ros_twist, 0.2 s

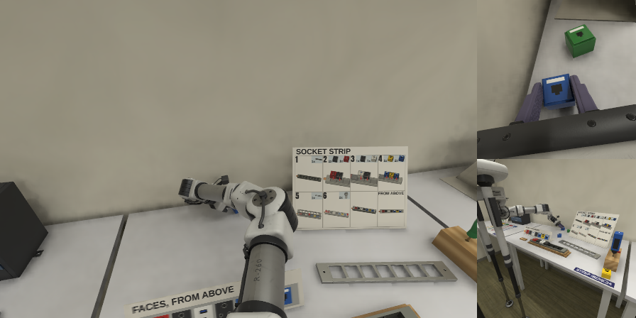R 896 -154 37, 20 -77 -60, -97 -26 1, 43. Base. Camera 258 -19 646, 83 -18 -53, -21 -98 0

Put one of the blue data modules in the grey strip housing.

twist: {linear: {x: -0.003, y: -0.031, z: 0.114}, angular: {x: 0.04, y: -0.01, z: 0.18}}
gripper: {position: 0.033}
cmd_vel: {linear: {x: 0.000, y: 0.000}, angular: {z: 0.00}}
